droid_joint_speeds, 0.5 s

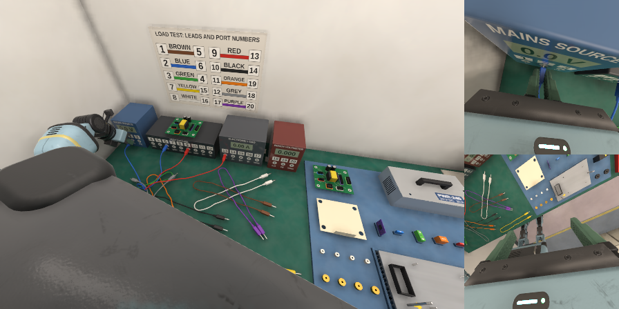R joints 130 43 -75 104 -61 115 -110, 376 -212 494, 0 0 -100, 0 -100 0, 110. L joints 22 59 5 58 65 -56 -17, 432 741 51, 48 15 -86, 27 -96 -1, 11. Torso joints 493. Base. Head 28 47. Camera 115 35 616, 60 32 -73, 46 -89 0

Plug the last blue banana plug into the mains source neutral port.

[0.00, 0.00, 0.00, 0.00, 0.00, 0.00, 0.00, 0.00, 0.02, -0.01, -0.01, -0.02, -0.01, 0.00, -0.01, 1.00, 0.000, 0.000, 0.000, 0.000, 0.00, 0.00]
